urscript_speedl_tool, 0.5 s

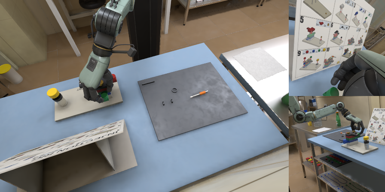R -182 497 327, 0 100 0, -63 0 -78, 33, tips 20 30 148, 31 82 150, 8 82 149, -13 49 80. Base. Camera 600, -4 85 53, 100 4 0

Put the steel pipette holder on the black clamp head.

speedl(in_tool([-0.001, 0.000, -0.063, 0.00, 0.00, 0.00]), a=5)
rq_move(183)
set_thumb([0.000, 0.000, 0.000])
set_index([0.000, 0.000, 0.000])
set_middle([0.000, 0.000, 0.000])
set_ring([0.000, 0.000, 0.000])
set_base([0.000, 0.000, 0.000])
